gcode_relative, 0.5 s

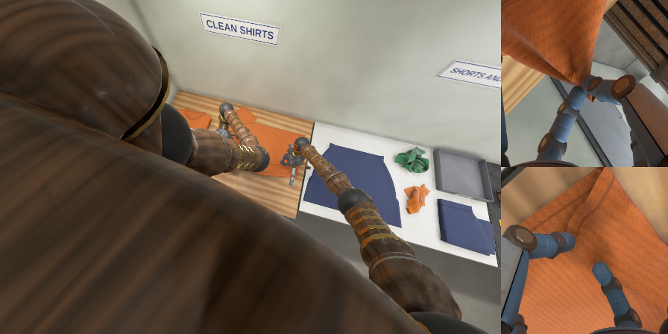R 567 64 845, -4 -2 -100, -55 83 0, 38, tips 0 -29 179, 146 0 158, 0 28 179, -146 0 157. L 282 436 982, -72 -28 -64, 37 -93 0, 0, tips 0 10 179, 129 0 171, 0 -10 181, -116 0 177. Base. Head 38 70. Camera 80 35 1937, 26 20 -94, 61 -79 0

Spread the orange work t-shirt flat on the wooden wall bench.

T1 G91 G1 X4.9 Y6.8 Z-7.4 A0.8 B-1.9 C1.8 S38.0
T2 G91 G1 X0.0 Y0.0 Z0.0 A0.0 B0.0 C0.0 S0.2
